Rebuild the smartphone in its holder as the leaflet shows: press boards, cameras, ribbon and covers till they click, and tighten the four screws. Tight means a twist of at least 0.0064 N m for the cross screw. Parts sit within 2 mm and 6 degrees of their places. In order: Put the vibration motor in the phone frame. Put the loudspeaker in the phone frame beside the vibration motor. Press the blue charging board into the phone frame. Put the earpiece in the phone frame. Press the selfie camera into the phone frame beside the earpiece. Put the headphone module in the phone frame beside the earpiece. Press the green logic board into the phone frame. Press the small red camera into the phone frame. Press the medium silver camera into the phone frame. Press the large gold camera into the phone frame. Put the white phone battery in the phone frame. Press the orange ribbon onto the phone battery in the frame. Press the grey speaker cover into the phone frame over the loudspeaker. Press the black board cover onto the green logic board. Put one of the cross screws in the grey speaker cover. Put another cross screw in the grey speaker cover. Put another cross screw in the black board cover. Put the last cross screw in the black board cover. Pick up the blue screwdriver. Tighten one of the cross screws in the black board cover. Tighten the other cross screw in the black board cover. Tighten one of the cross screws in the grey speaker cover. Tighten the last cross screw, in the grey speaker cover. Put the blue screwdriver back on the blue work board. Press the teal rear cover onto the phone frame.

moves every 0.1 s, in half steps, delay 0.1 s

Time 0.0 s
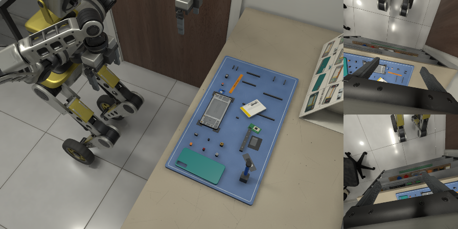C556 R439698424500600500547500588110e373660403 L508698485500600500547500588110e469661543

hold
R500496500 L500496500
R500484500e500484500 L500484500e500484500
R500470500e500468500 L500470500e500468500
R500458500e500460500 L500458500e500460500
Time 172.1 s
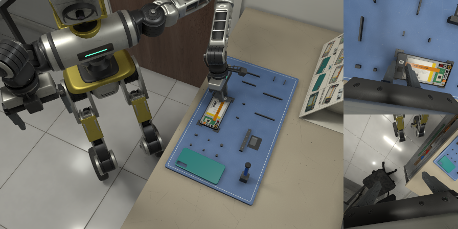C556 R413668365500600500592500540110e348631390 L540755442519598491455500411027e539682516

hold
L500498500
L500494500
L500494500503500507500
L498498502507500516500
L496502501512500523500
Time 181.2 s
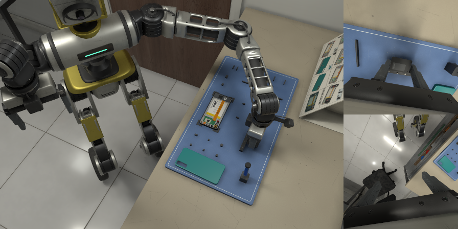C556 R413668365500600500592500540110e348631390 L562753393500600500449500414053e549694464

L427498543502584502500
L420500546502590502500
L418500548500592500500
L418500548500592500500
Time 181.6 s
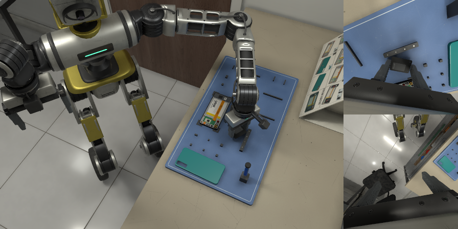C556 R413668365500600500592500540110e348631390 L547752402500600500410500457053e550693474

L420502546502588502500
L431502540502578502500
L445502532502564500500
L461504521502544500500e501492506
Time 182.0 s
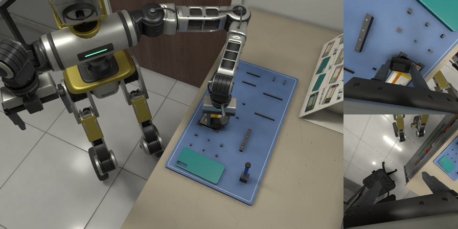C556 R413668365500600500592500540110e348631390 L530752412500600499402501522053e550693482

L477508512502526502500
L489508506500512502500
L495506503500504500500
hold
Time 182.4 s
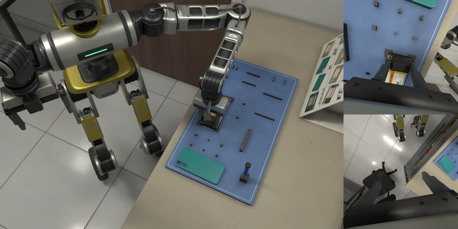C556 R413668365500600500592500540110e348631390 L524753416500600500410500544053e550692483

L500502500
hold
L500500500
hold
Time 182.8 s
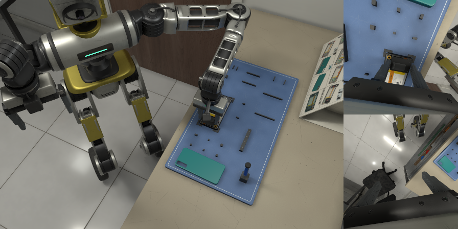C556 R413668365500600500592500540110e348631390 L524754416500600500410500545053e550692483

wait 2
L500504500
L500508500
hold
L500504502
hold
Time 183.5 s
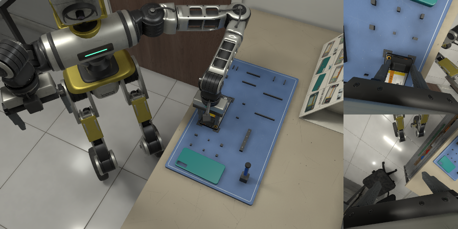C556 R413668365500600500592500540110e348631390 L524755416500600500410500544053e550692483

hold
hold
L500500500500500500510
L500500500500500500505
hold
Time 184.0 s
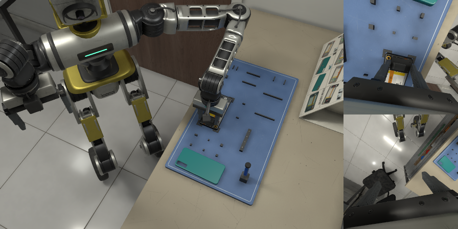C556 R413668365500600500592500540110e348631390 L524755416500600500410500544058e550692483

hold
hold
L500498500
hold
L500498500
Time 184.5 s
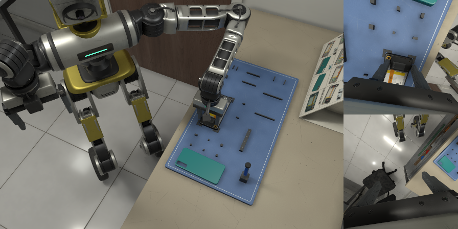C556 R413668365500600500592500540110e348631390 L524755416500600500410500544058e550692483

L500498500500500500460
L500500500500500500460
L500500500500500500460
L500500500500500500475
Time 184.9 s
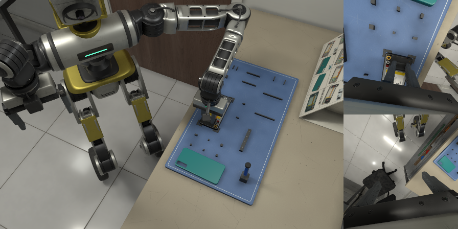C556 R413668365500600500592500540110e348631390 L524755416500600500410500545016e550692483

hold
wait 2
L500502500
L500506500
L500508500
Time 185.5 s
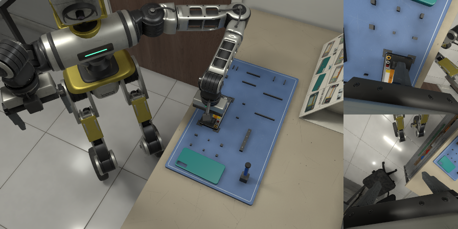C556 R413668365500600500592500540110e348631390 L524755416500600500410500545000e550692483

L500510500
L500510500
L500512500
hold
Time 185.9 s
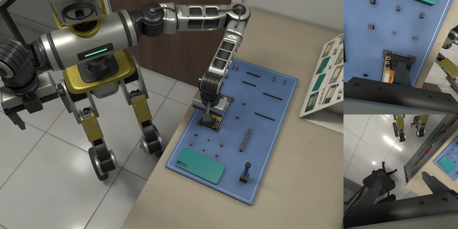C556 R413668365500600500592500540110e348630390 L524756416500600500410500544000e550692483

hold
hold
hold
hold
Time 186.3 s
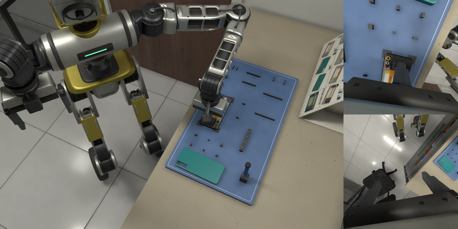C556 R413668365500600500592500540110e348631390 L524756416500600500410500544000e550692483

L500508500
L500496500
L504484499500500500510
L524478492500500500509
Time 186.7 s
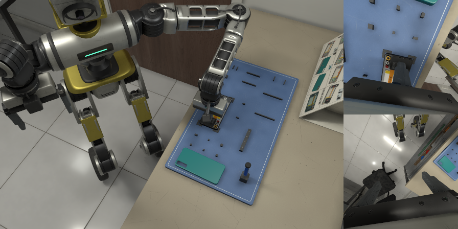C556 R413668365500600500592500540110e348631390 L524756416500600500410500545000e550692483

L546484484
L570494476
L589498472500502500500
L595498469
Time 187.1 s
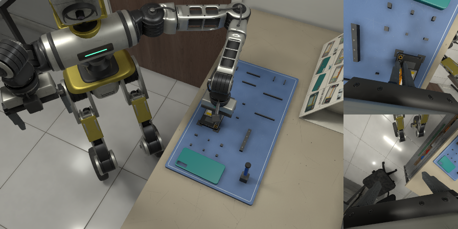C556 R413668365500600500592500540110e348631390 L533752413500600500410500544008e550692483

L593500469
L580500472
L565500478
L545502486
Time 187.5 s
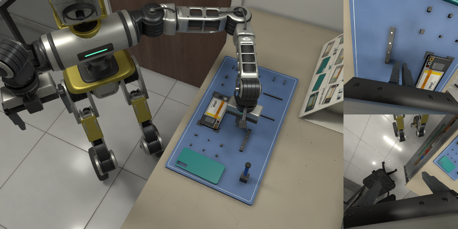C556 R413668365500600500592500540110e348631390 L553752406499600501411499545008e550692478

L526506491
L513506494
L507506497
hold
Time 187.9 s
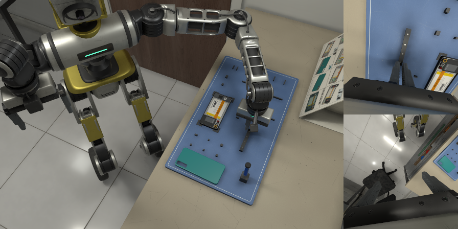C556 R413668365500600500592500540110e348631390 L561753404500600500411500545008e550693475

hold
hold
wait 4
L500506502
L502510502
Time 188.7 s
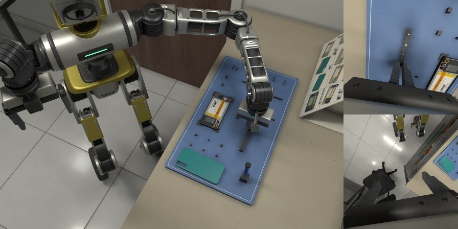C556 R413668365500600500592500540110e348631390 L561754404500600500411500545008e550693475

L502508502
L500504500
hold
hold
L500500500500500500492
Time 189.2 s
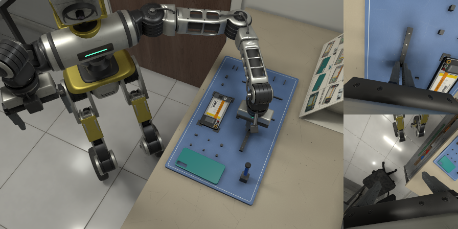C556 R413668365500600500592500540110e348631390 L561755404500600500411500545008e550693475

hold
hold
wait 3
L500494500
L499486504
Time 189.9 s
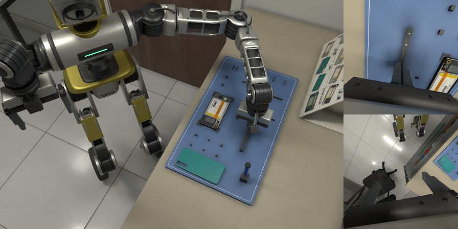C556 R413668365500600500592500540110e348631390 L561755404500600500411500545003e550693475

L492484523
L483488546
L474494572
L469500590
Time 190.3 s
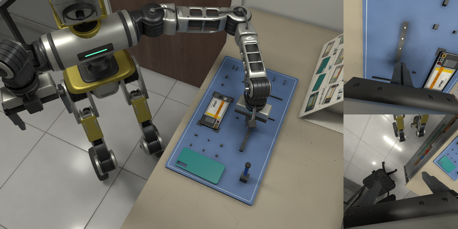C556 R413668365500600500592500540110e348631390 L559752409500600500411500545003e550692481

L465502597
L466500595
L470500582
L475502567
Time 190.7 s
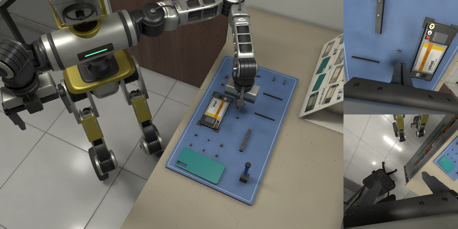C556 R413668365500600500592500540110e348631390 L552752430501600500411501545003e546687501

L483508546
L491512527e490496522
L495510513e496504511
L499504504
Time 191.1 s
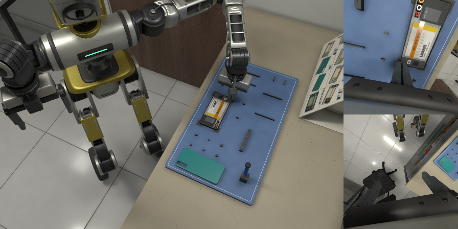C556 R413668365500600500592500540110e348631390 L548754441500600500411500545003e542683511

L500502502
hold
hold
hold
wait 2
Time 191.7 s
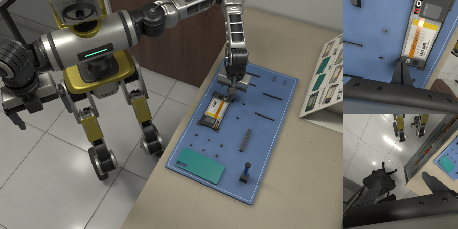C556 R413668365500600500592500540110e348631390 L548754442500600500411500545003e541684512

hold
L500502498
L500504498
L502506500
hold
L500504500
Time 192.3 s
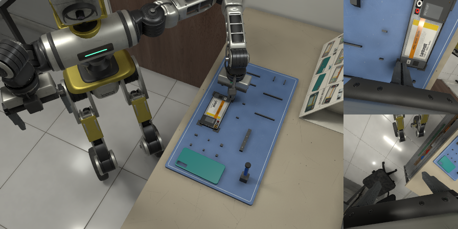C556 R413668365500600500592500540110e348631390 L548755441500600500411500545003e542684511

L500504500
hold
hold
hold
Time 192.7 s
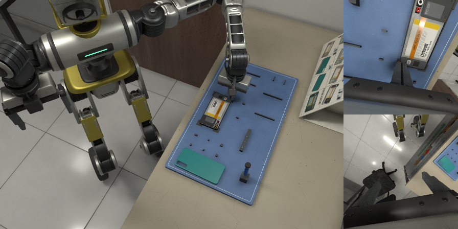C556 R413668365500600500592500540110e348631390 L548756441500600500411500545003e542684511

L500500500500498500510
L498500500500498500507
L498498500500500500500
L500494500
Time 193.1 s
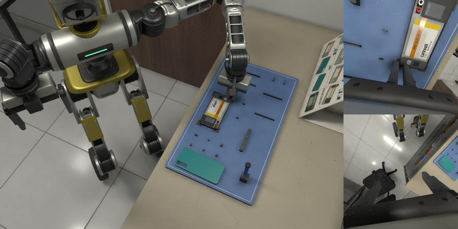C556 R413668365500600500592500540110e348631390 L548756441500600500410500544010e542684511

L500488502
L500484502
L501484496
L506490479
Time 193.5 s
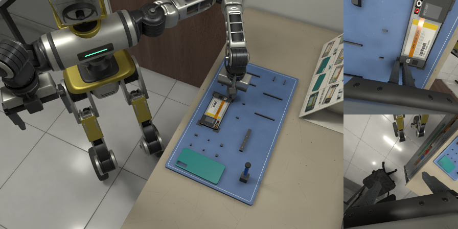C556 R413668365500600500592500540110e348631390 L548753442500600500411500545010e541684512

L510498457
L516500436
L519500422
L520500414
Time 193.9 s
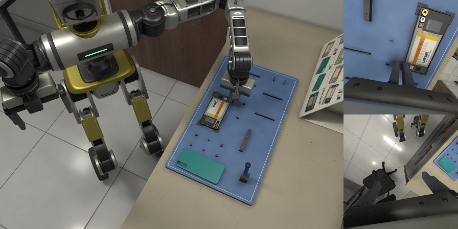C556 R413668365500600500592500540110e348631390 L550752433500600500411500545010e545686504

L522500415
L522500415
L520500416
L518500426498502500500
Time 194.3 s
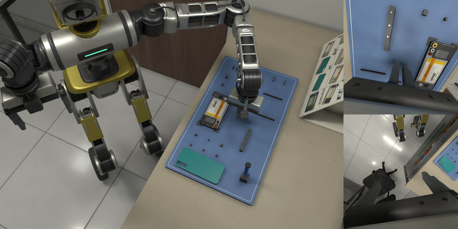C556 R413668365500600500592500540110e348631390 L555752414500600501411499545010e550691485

L515500442
L509502461
L504506476
L502506488
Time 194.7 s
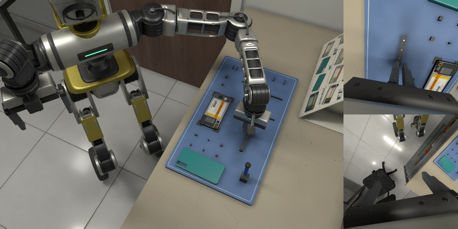C556 R413668365500600500592500540110e348631390 L558752401499600500411499545010e550694472

L503504496
hold
L500502500
hold
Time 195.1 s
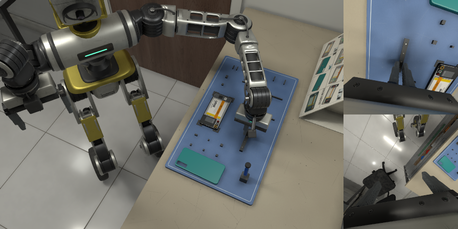C556 R413668365500600500592500540110e348631390 L558753399500600500411500545010e550694470

hold
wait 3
L500506500
L500510500
L500508500
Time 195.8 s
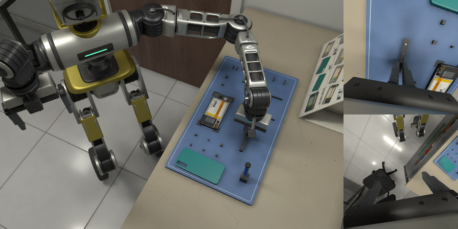C556 R413668365500600500592500540110e348631390 L558754399500600500411500545010e550694471

L500504500
hold
L500502500500500500490
hold
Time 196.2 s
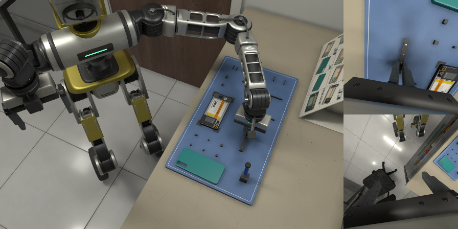C556 R413668365500600500592500540110e348631390 L558755399500600500411500545010e550695470

hold
hold
hold
hold
hold
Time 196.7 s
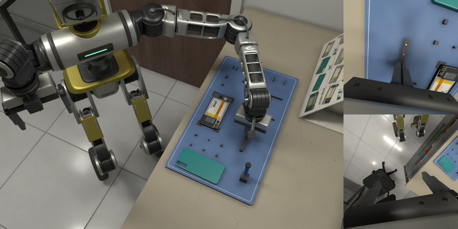C556 R413668365500600500592500540110e348631390 L558755399500600500411500545003e550695470

hold
hold
L500494500
L500486502
L490484519
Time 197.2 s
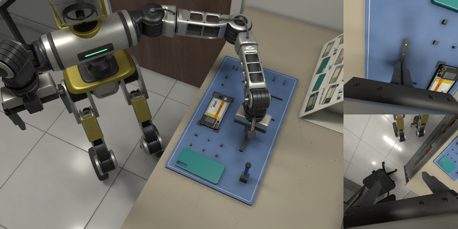C556 R413668365500600500592500540110e348631390 L558754399500600500411500545003e550695470

L480488539
L472494560
L464498575
L460500582
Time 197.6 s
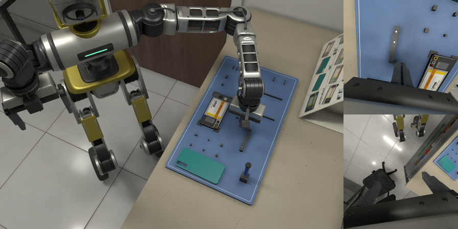C556 R413668365500600500592500540110e348631390 L553752409500600499411500545003e550693479

L460500582
L460500582
L460500582
L460500580
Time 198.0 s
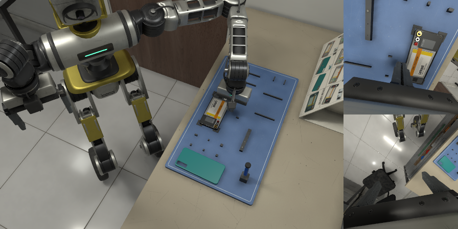C556 R413668365500600500592500540110e348631390 L544752428500600499411500545003e547688497

L461500578e470476574
L465500569e468482563
L472500554500498500500e470486549
L483508537e479490535
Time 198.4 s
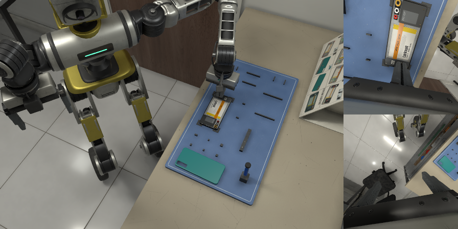C556 R413668365500600500592500540110e348631390 L536752444500600499411500545003e540683513

L489512524
L494510511
L497506504
L500502502
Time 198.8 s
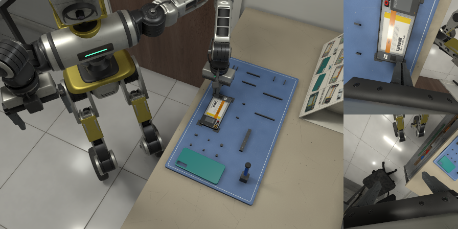C556 R413668365500600500592500540110e348630390 L534754448500600500411500545003e537681518

hold
hold
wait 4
L502502498
L502504498
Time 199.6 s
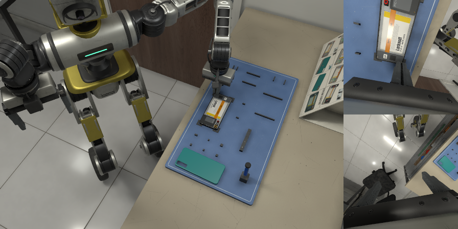C556 R413668365500600500592500540110e348631390 L534754448500600500411500545003e537681519

L500506500
hold
L500504500
L500504500
hold
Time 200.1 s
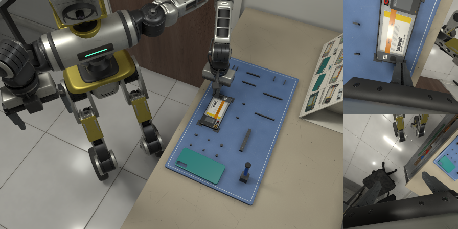C556 R413668365500600500592500540110e348630390 L534755448500600500411500545003e537681518

hold
hold
hold
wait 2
L500500500
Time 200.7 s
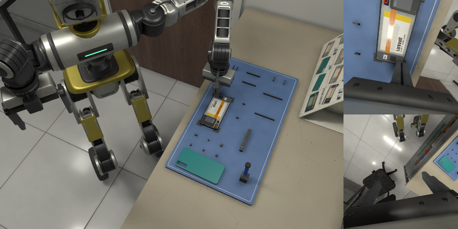C556 R413668365500600500592500540110e348631390 L534755448500600500411500545003e537681518

L500496502
hold
L500500500
hold
L500504500
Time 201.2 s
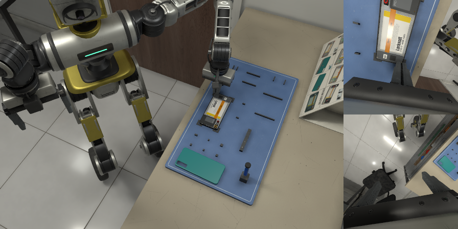C556 R413668365500600500592500540110e348631390 L534755449500600500411500545003e537681518

L500504500
L500504500
hold
hold
hold
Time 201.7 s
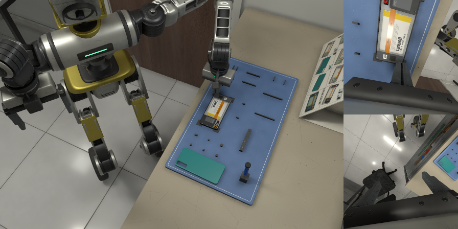C556 R413668365500600500592500540110e348630390 L534755448500600500411500545003e537681518

hold
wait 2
L502500500
L502496500
hold
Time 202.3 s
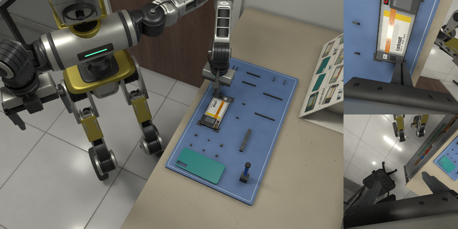C556 R413668365500600500592500540110e348631390 L534755449500600500411500545003e537681518

hold
L500502498
L500504498
L500504500
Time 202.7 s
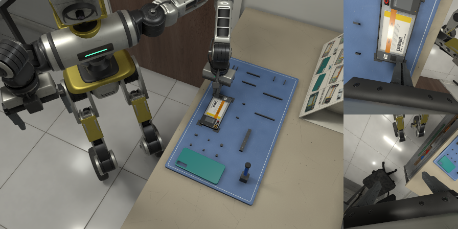C556 R413668365500600500592500540110e348631390 L534755448500600500411500545003e537681518

L500504500
L500504500
hold
hold
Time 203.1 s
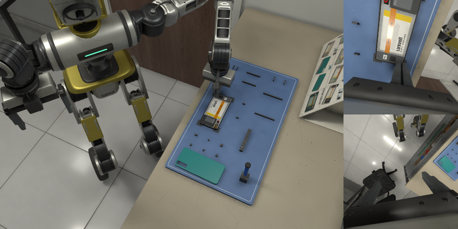C556 R413668365500600500592500540110e348631390 L534756448500600500411500545003e537681518

hold
L500500500500500500510
L500500500500500500507
hold
hold
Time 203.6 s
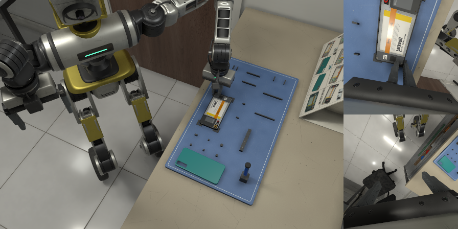C556 R413668365500600500592500540110e348631390 L534756448500600500411500545011e537681518

L500496500
L500490502
L500486502
L500484500
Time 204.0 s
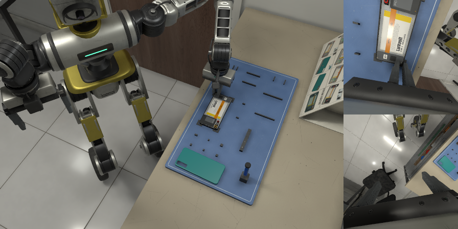C556 R413668365500600500592500540110e348631390 L534755449500600500411500545010e537681518

L505486487
L512494468
L523500445
L529500424
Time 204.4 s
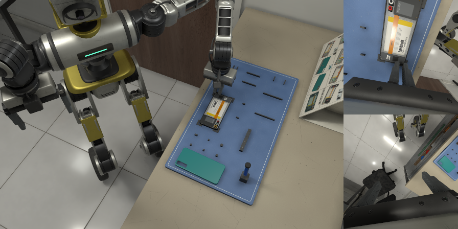C556 R413668365500600500592500540110e348631390 L535752445500600500411500545010e539682516

L533500413
L535500409
L535500409
L535500409
